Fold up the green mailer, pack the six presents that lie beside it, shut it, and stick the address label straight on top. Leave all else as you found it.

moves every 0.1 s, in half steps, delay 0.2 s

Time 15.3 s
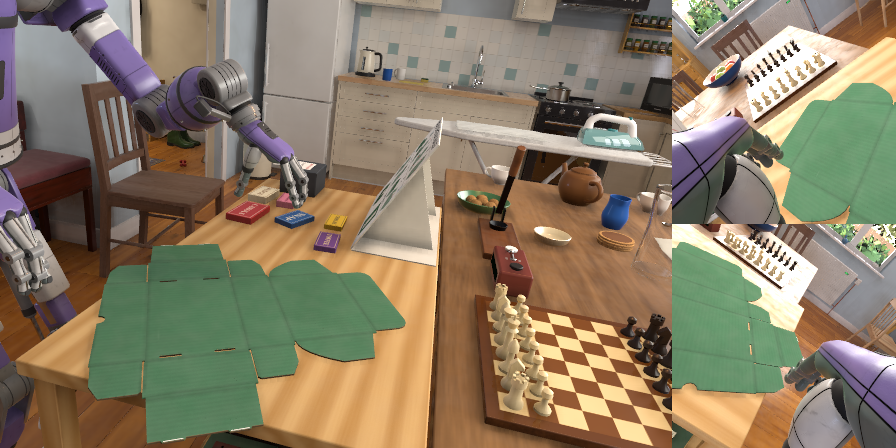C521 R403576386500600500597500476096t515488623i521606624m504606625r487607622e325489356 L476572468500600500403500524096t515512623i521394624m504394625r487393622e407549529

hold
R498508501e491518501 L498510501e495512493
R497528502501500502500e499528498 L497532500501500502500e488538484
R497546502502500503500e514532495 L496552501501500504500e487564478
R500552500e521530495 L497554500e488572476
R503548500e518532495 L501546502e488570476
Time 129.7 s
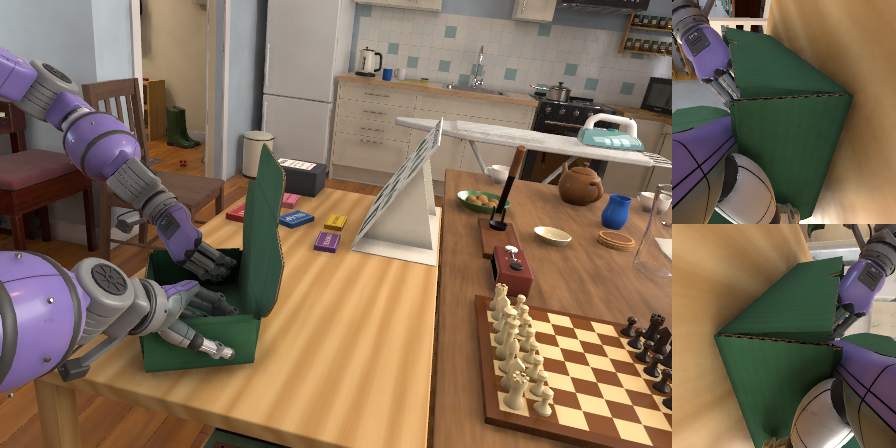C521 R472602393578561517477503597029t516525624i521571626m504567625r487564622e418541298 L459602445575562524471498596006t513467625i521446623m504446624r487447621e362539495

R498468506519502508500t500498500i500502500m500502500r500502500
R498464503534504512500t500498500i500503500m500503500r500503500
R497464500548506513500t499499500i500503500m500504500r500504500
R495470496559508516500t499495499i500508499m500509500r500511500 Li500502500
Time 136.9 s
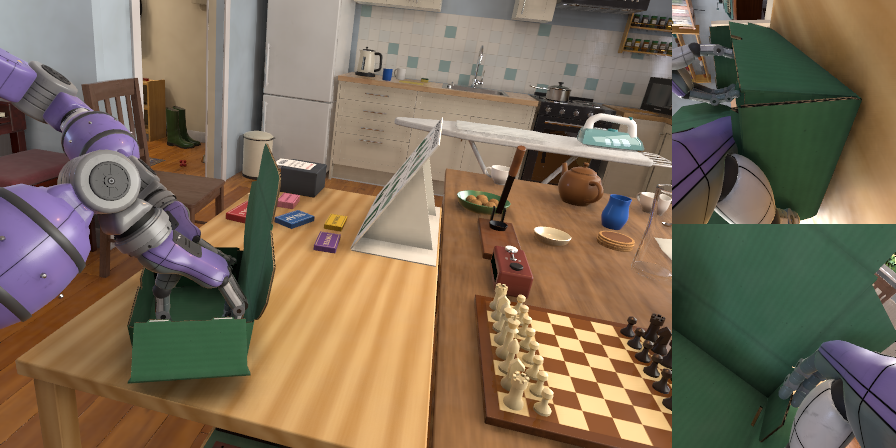C521 R464591387500600499597500526058t516510624i521583625m504583625r488583622e399572325 L460601444577560523472498596013t512470624i521441624m504442625r487443622e361540495

R493488499500498500500i500502500
R497492498 Lt504499500i501497501m500499501r500496500
Rt501503500 Lt504494499i501497501m500499501r500501500
R500500500t501505500 Lt503489498i501501500m500501500
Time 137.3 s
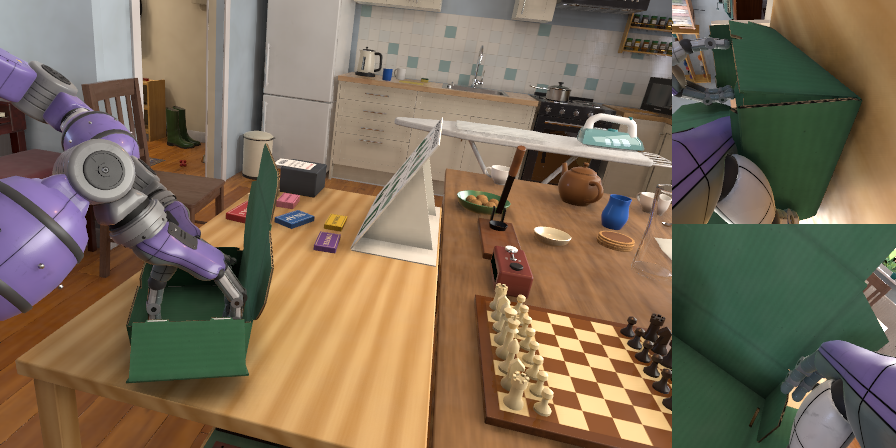C521 R462588387500600500597500524078t514498624i521591625m504591625r488591622e400572326 L460601444577560524472498596012t511470624i520442623m504442624r487443622e361540495

Rt501505500 Lt501488497i500505499m500503499
Lt500492498
Lt500495498i500502499r501502499
Lt500497500i500501500m500501500
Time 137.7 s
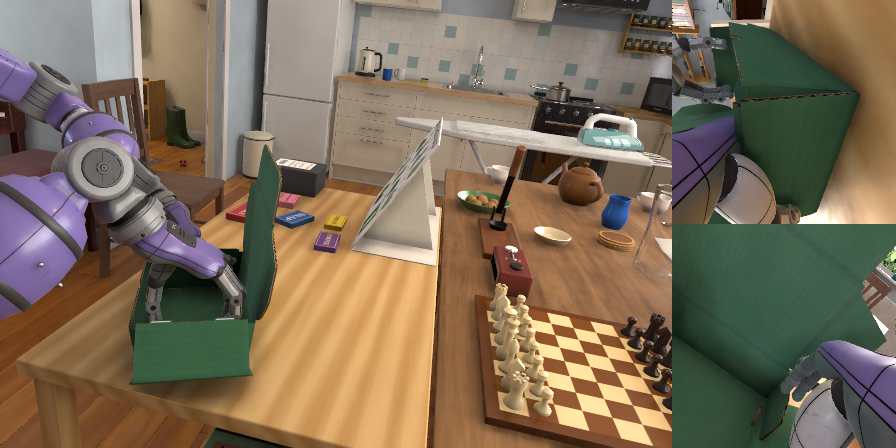C521 R462588387500600499597500524074t514502624i521591625m504591625r488591622e400572326 L460601444577560524472498596010t514466623i521440624m504441625r487443622e361540495

Lt500498500i500499500
R500500500500498500500 Lt500499500r500501500
R503500500500486500500 Lt500499500r499500500
R506500499500474500500 Li500500501m500501500
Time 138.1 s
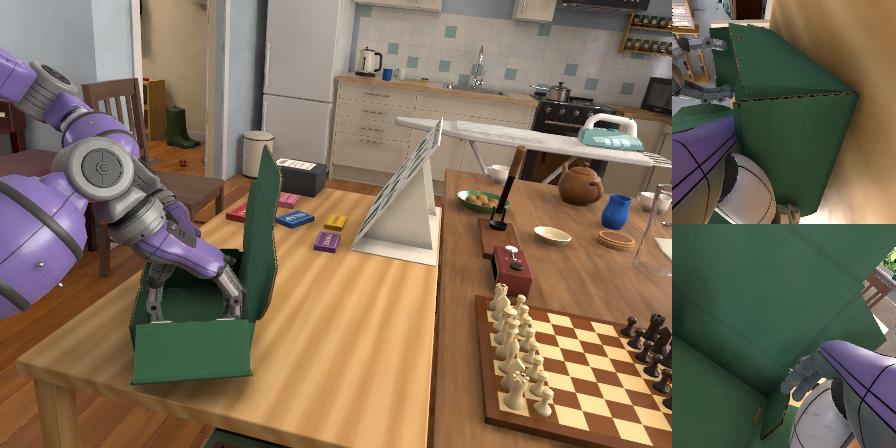C521 R462588387500600500597500524073t515503624i521591625m504591625r488591622e400572326 L460601444577560524472498596011t514467624i521440625m504441625r488443622e361540495

R504502501500480500500 Lt501499500
R503504500500492500500t500503500i500498500m500498500r500499500 Lt501499500r501501500
R500506500t500506500i500495500m500495500r500496500 Li500500499m501500500
R500506500
